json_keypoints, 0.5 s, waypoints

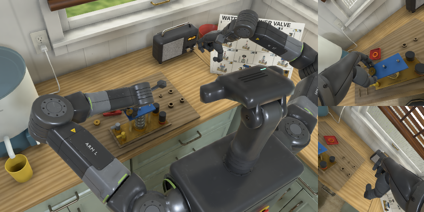R 458 -292 304, 0 0 -100, 98 21 0, 31, tips 16 15 107, 16 78 108, 6 44 74, -10 40 66, -21 39 60. L 466 55 152, 0 -2 -100, -99 -15 0, 33, tips 15 -23 124, 24 -71 126, 6 -70 125, -10 -40 64, -22 -39 57. Base. Camera -178 337 994, 55 -36 -75, -50 -87 5
{"right": {"points": [458.3, -292.1, 423.8, 433.3, -296.8, 303.8, 483.3, -286.3, 303.8], "thumb": [15.7, 14.9, 107.4], "index": [15.9, 78.2, 107.6], "middle": [6.0, 43.8, 74.2], "ring": [-9.9, 40.3, 65.9], "little": [-21.1, 39.3, 59.7]}, "left": {"points": [466.3, 56.8, 271.7, 440.0, 50.7, 151.8, 492.2, 58.9, 151.6], "thumb": [15.0, -22.8, 124.3], "index": [23.6, -70.8, 125.7], "middle": [6.3, -70.5, 125.0], "ring": [-10.1, -40.0, 64.5], "little": [-21.8, -39.2, 56.9]}, "base": [0.0, 0.0, 0.000]}

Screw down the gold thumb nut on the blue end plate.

{"right": {"points": [458.6, -292.4, 423.5, 433.6, -297.0, 303.5, 483.3, -286.5, 303.6], "thumb": [15.5, 15.6, 107.4], "index": [15.6, 77.6, 107.6], "middle": [6.0, 43.8, 74.3], "ring": [-9.9, 40.3, 65.4], "little": [-20.8, 39.3, 59.8]}, "left": {"points": [467.4, 54.6, 271.4, 460.9, 34.5, 151.4, 472.6, 74.3, 151.3], "thumb": [15.1, -29.0, 124.3], "index": [23.6, -62.8, 125.7], "middle": [6.3, -66.5, 125.0], "ring": [-10.1, -40.0, 66.1], "little": [-20.8, -39.2, 59.8]}, "base": [0.0, 0.1, 0.000]}
